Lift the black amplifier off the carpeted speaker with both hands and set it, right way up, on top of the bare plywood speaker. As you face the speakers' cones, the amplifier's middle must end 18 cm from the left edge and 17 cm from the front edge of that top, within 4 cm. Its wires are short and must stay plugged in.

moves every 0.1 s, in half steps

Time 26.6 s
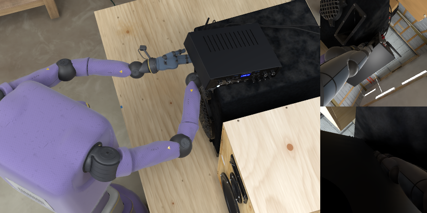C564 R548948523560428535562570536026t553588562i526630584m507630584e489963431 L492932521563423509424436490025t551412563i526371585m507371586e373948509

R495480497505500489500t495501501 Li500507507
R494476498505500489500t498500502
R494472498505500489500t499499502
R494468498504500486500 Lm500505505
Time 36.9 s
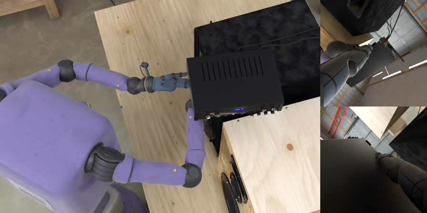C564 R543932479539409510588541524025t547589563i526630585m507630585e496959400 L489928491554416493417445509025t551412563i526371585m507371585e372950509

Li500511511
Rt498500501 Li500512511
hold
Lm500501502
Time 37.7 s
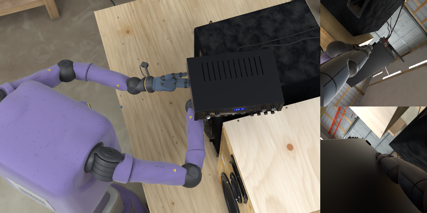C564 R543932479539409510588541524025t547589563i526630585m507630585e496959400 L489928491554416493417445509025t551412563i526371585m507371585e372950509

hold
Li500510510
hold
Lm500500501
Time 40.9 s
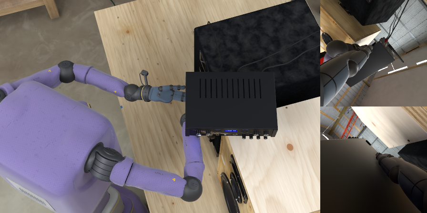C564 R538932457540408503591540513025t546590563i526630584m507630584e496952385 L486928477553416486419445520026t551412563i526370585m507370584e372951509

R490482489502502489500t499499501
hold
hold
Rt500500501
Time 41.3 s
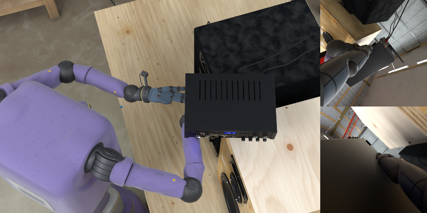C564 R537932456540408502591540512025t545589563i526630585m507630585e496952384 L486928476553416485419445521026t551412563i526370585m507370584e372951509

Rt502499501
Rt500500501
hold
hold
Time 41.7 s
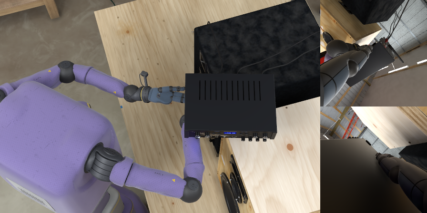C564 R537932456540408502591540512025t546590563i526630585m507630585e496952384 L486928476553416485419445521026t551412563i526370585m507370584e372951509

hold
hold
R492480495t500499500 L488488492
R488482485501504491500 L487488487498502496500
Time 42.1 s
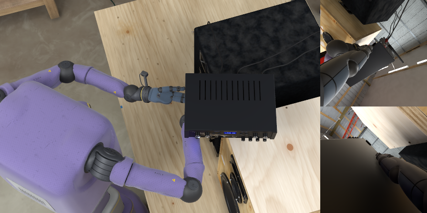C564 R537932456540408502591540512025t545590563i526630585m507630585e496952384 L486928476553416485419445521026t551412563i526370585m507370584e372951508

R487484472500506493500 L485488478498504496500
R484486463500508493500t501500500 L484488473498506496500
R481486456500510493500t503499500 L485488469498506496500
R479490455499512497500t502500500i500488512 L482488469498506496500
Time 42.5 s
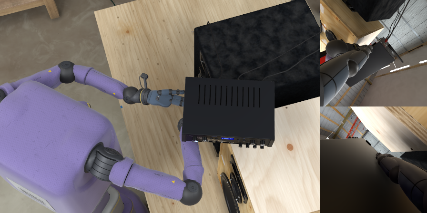C564 R536933449542409500591542507025t546589563i526630585m507630585e496949380 L485928472553417484420445524026t551412563i526370584m507370584e373951508

R481494456499510497500 L482490469498506496500
R484498463500508500500 L485492476498506499500i500511511e507490493
R485502469501508503500t500500501 L486492477500506500500
R486506474499508504500t499500501 L487490480500504500500
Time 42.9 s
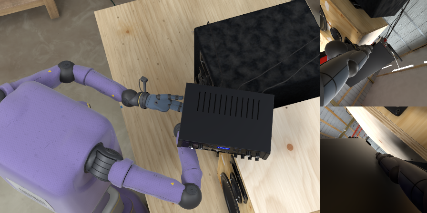C564 R533936442548412497588548502025t547590563i526630585m507630585e495945376 L484929467554418481423443528026t551412563i526370584m507370584e373949508

R490508479499506504500 L488494482499502502500m500501502
R493506486499504504500 L490492486500502500500
R494504491498502506500 L492492490500502500500
R496504495498500506500 L493490493500500500500
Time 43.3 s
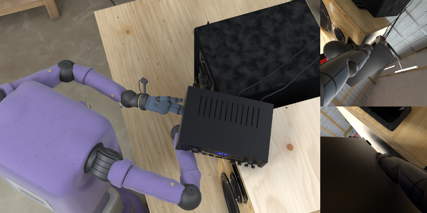C564 R533942439557418496582557499024t546590563i526630585m507630585e495944375 L485930465556420479425440528025t551412563i526370585m507370585e373948508

R497502498499500504500 L492490495500500500500
R497498498499500502500 L492488495500500500500i500510510m500500501
R497492498498500499500t499499501
R495490497 L489488495i500510510
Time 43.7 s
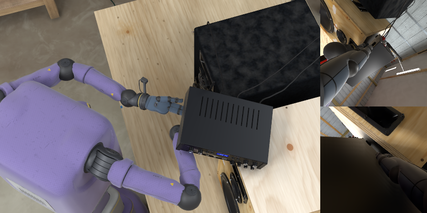C564 R534944439562422496578562500024t546590563i526629586m507629586e495944375 L485930465559422478427437528026t551412563i526370584m507370584e373946509

R495490497499502494500
Ri500489510
R495488497t502499500m500491509
Rt501500500i500490509m500491508
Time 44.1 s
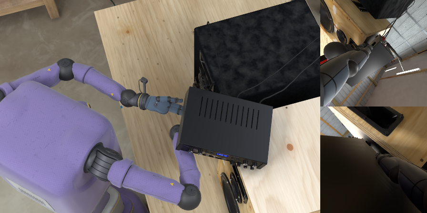C564 R534945439562422496578562500023t545589563i526628587m507628587e495945375 L485930465559422478427437528026t551412563i526370584m507370584e373946509

Rt502499500m500492508
R488488497499500494500t502500500i500491508m500492507
R476490496499496494500i500491509m500492508 Lm500501501
R463494498499494494500t502500500 Li500511510
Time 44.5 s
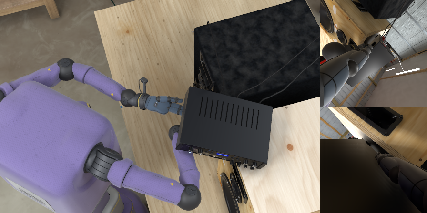C564 R532945439562422496578562501024t548589563i526628586m507628586e495944375 L485930465559422478427437528026t551412563i526370584m507370584e373946509

R455496499499492494500i500492508m500493507
R452496504499492494500t503500500
R453496510499492497500t502500500 Li500511511m500502502
R454494513499492497500t500501500i500496504 Li500512512m500503503
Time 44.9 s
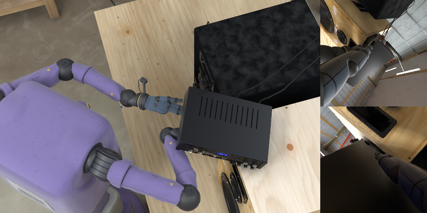C564 R523945440561421500579561506020t551588563i526624590m507624590e495946375 L484930465559422478427437528028t551412563i526368582m507368582e373946509

R454492515499492497500t501500500m500496503 Li500513512
R459490516501492498500 Li500514514m500504505
R464490515501492498500i500499501m500503497 Li500513513m500503504
R472490510t501500500i500501500m500506494e503506514 Lm500503504
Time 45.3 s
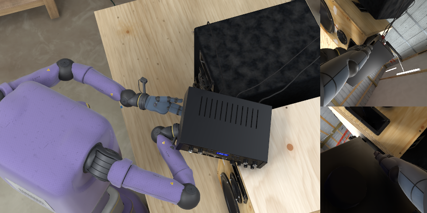C564 R515943443561421503579561511019t552588563i526623592m507623592e495950377 L485930465559422478428437528028t551412563i526368581m507368581e373946509

R483486503i500502499 Li500514513m500504505
R493484500i500504495m500506494 Li500514514
R496482499i500504496
R494480498i500501498 Li500515514m500505506
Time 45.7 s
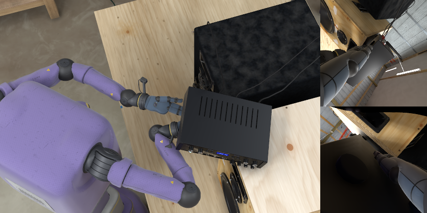C564 R513941444560420504579560511026t553588563i526629586m507629586e495949379 L485930465559423478428437527027t551412563i526368582m507368582e373946509

R494480498t499500500i500501498 Li500515515
R497482498t498500500 L493490493i500516515m500505507
R494484498t498500501i500500499 L492496495i500516515m500506507
R494486498i500499501m500499501 L492502495i500516515m500506507
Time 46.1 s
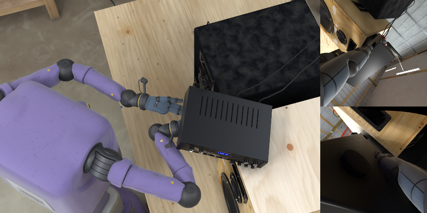C564 R513939444561421504579561511027t551588562i526631583m507631583e496948378 L485930465559422478427437527024t551412563i526372587m507372587e373947508

R494486498t501499502 L492504495i500514513m500504505
R496486499t500499502m500498503 L490502493m500502503
R496486499t499499502 L492498495i500509508m500499499
Rt499499503i500497504 Li500507505m500497497
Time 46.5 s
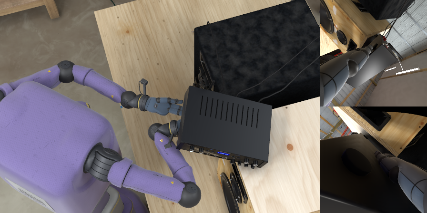C564 R513938444561421503578561511027t551589562i526632582m507632582e496948379 L485932465558422479427438528019t551412563i526377592m507377592e373949508

Ri500496504 Li500505504m500496495
Lt500500501m500495495
R501488498i500496505 L488496497i500505504m500495495
R514486497t500498504i500495505m500496505 L481502500i500504504m500495494
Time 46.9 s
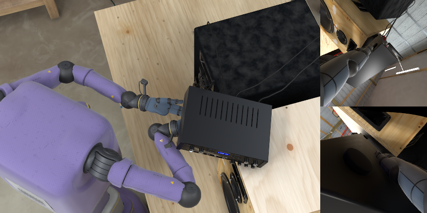C564 R513938444561421503578561512027t551589562i526632582m507632582e496948379 L484932465558421479426438528021t552412564i526375590m507375590e373949508

R528486497499502497500i500496504 L475510502t501500500i500504503m500495494
R544484498i500496504m500496505 L471518507i500501500
R554484497499504494500t499498504i500495505m500495505 L469520511t499500500i500497496m500495495
R557484497t500497504i500495505m500495506 L466514511i500497496
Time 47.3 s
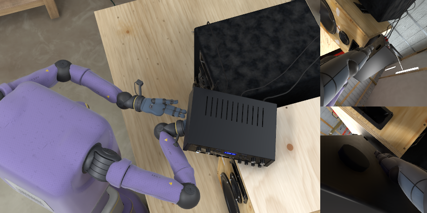C564 R521939444562422502578562511027t552588562i526631583m507631583e496945377 L479936466557421479426439528024t552412564i526373587m507373587e369952511

R553482496497504493500 L462510511i500497497
R551480495497504493500t498498504i500496504m500496505 L460508510e473516523
R551478495t498498504 L460508510e471526519
R551478495500504493500t499498504i500496505 L460506510
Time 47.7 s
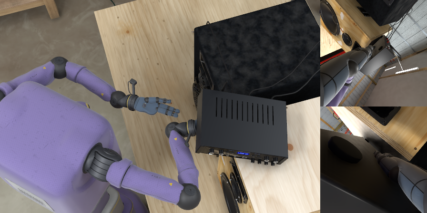C564 R531939444563422502577563510027t553587563i526630583m507630583e495943375 L472938469557421479426439528026t551412564i526370585m507370585e364955517

R552478493 L460506510
R551478495497504493500t499498504 L462506511m500500499
R547478495497506493500i500495506m500494507 L466504509i500500499
R535478494t497499504 L472504506
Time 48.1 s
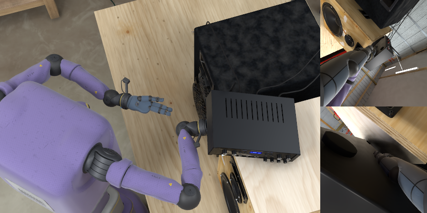C564 R541939444563422500577563508028t554587563i526631583m507631583e496942375 L465940471557421479426439528027t551412564i526370584m507370584e358957521

R523478494i500494507 L479502503i500501500m500501500
R513476494t496499504m500494507
Rt494500504
hold
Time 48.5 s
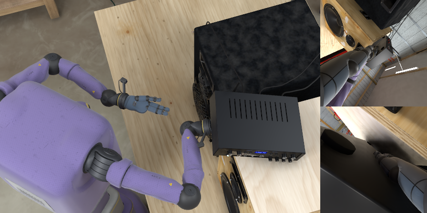C564 R545939444563423500577563508027t553587564i526630584m507630584e496942375 L463941472557421479426439528026t551412564i526371584m507371584e356957522

Rt494500503m500494507 Li500500501m500500501
hold
Li500499500m500499500
L492496502
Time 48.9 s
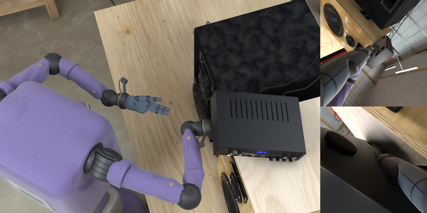C564 R545939444563422500577563508027t550588564i526631583m507631583e496942375 L463941472557421479426439528026t551412564i526370585m507370585e356957523

Rt496500503
Rm500493508 L491498499
Rt498499503i500493508 Li500500499m500500499
hold
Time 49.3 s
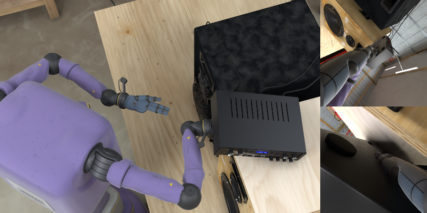C564 R545939444563422500578563508026t549589564i526631583m507631583e496942375 L463941472557421479426439528027t551412564i526370584m507370584e355957523

hold
R511480498498500492500
R525480498498498492500t499499503m500492509
R539480495500494493500i500492508
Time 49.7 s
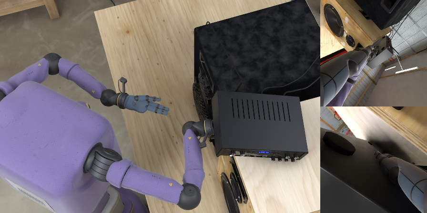C564 R547939444563422501578563508027t550589564i526631583m507631583e495941375 L462941472557421479426439528027t551412564i526369584m507369584e355957523

R549480491500492493500t499498503
R552480486498490492500t498499503i500492509m500491509
R550478482498488492500t499499503i500491509
R544478476498486492500t499499502m500491509
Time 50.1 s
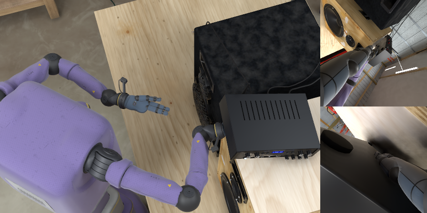C564 R557939442563423506576563514027t550588564i526630584m507630584e495937372 L463941472557421479426439528027t551412564i526369584m507369584e356957523

R541476470499486490500t500499502m500491509
R540476464499486490500i500491509m500491510
R538474460499486490500i500492509m500492509
R531476463499488490500t500499501
